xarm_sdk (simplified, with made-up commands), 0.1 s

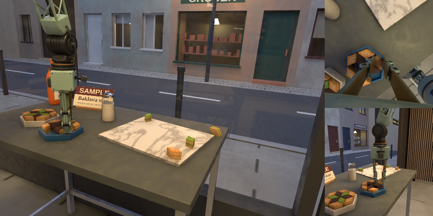R 616 134 56, 0 0 -100, -78 -62 0, 33. Base. Camera -41 -590 420, 88 39 -28, 42 -91 5
arm.set_servo_cartesian([616.4, 134.5, 56.3, -179.9, 0.3, -51.6])
arm.set_gripper_position(157)
base.move(0.0, 0.0, 0.0)

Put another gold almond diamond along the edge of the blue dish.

arm.set_servo_cartesian([616.3, 134.5, 55.6, -179.9, 0.3, -51.6])
arm.set_gripper_position(182)
